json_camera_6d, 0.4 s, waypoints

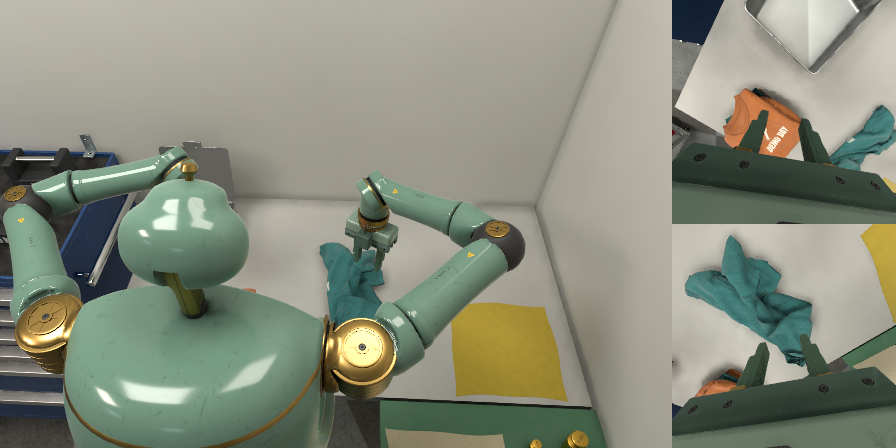R 76 87 1223, -4 74 67, 85 37 -36, 44. L -329 27 1219, 1 68 74, 91 -30 27, 43. Base. Camera 1131, -1 -68 -74
{"right": {"position": [0.076, 0.087, 1.223], "rotation": [0.521, -0.552, 0.651, 0.853, 0.375, -0.364], "gripper": 0.044}, "left": {"position": [-0.329, 0.027, 1.219], "rotation": [-0.404, -0.672, 0.621, 0.915, -0.304, 0.266], "gripper": 0.043}, "base": [0.000, 0.000, 0.000]}

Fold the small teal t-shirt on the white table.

{"right": {"position": [0.063, 0.095, 1.220], "rotation": [0.741, -0.421, 0.522, 0.668, 0.533, -0.519], "gripper": 0.041}, "left": {"position": [-0.329, 0.027, 1.220], "rotation": [-0.404, -0.672, 0.621, 0.915, -0.304, 0.266], "gripper": 0.043}, "base": [0.000, 0.000, 0.000]}
